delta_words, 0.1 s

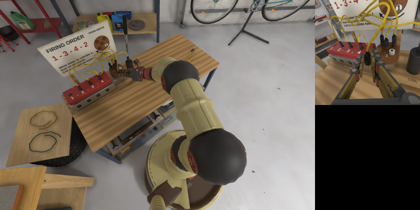R -244 748 643, -86 38 34, 43 21 88, 15. Base. Camera 957, 0 88 48, 100 0 0

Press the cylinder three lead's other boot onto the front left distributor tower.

R left 20 up 12 away 28 tipaway 10 cw 8 tipleft 7 close 15 B500500500
